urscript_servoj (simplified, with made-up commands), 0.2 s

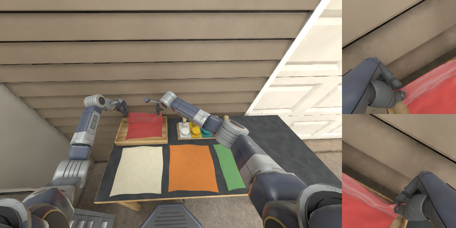R joints 3 67 -70 55 40 -57 54, 655 66 127, -1 25 -97, 100 6 0, 0, tips 9 42 125, 17 49 125, 6 45 63, -10 43 56, -22 42 51. L joints 34 51 -37 63 44 -69 -1, 654 265 126, -2 -24 -97, -100 8 0, 0, tips 14 -40 125, 17 -51 125, 6 -45 63, -10 -43 56, -22 -42 51. Torso joints 609. Base. Camera 116 -2 672, 69 -3 -72, -4 -100 0
right: servoj([0.0460, 1.1689, -1.2219, 0.9594, 0.7048, -0.9910, 0.9507])
right: rq_move(255)
right: set_thumb([0.009, 0.042, 0.125])
right: set_index([0.017, 0.049, 0.125])
right: set_middle([0.006, 0.045, 0.063])
right: set_ring([-0.010, 0.043, 0.056])
right: set_little([-0.022, 0.042, 0.051])
left: servoj([0.5959, 0.8841, -0.6400, 1.1075, 0.7625, -1.2056, -0.0148])
left: rq_move(255)
left: set_thumb([0.014, -0.040, 0.125])
left: set_index([0.017, -0.051, 0.125])
left: set_middle([0.006, -0.045, 0.063])
left: set_ring([-0.010, -0.043, 0.056])
left: set_little([-0.022, -0.042, 0.051])
set_torso([0.609])
set_base([0.000, 0.000, 0.0000])

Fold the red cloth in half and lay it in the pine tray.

right: servoj([0.0653, 1.1418, -1.2375, 1.0033, 0.6614, -0.9848, 0.9841])
right: set_thumb([0.016, 0.056, 0.120])
right: set_index([0.019, 0.037, 0.120])
right: set_little([-0.021, 0.041, 0.051])
left: servoj([0.6185, 0.8403, -0.6438, 1.1517, 0.7513, -1.1921, -0.0233])
left: set_thumb([0.016, -0.054, 0.120])
left: set_index([0.019, -0.038, 0.121])
left: set_middle([0.006, -0.045, 0.062])
left: set_ring([-0.011, -0.042, 0.056])
left: set_little([-0.021, -0.042, 0.051])
set_base([0.000, 0.000, -0.0003])
